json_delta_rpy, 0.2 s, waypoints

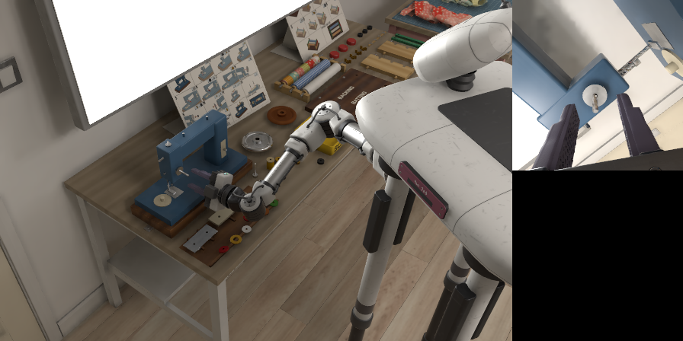R 651 447 169, 86 50 -6, -29 39 -87, 38. Base. Camera -520 745 1266, 69 -29 -66, -39 -92 0

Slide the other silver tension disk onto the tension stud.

{"arm": {"position": {"x": -15.0, "y": -12.8, "z": -8.0}, "rotation": {"roll": -6.4, "pitch": 5.8, "yaw": -0.4}, "grip": 0.40}}
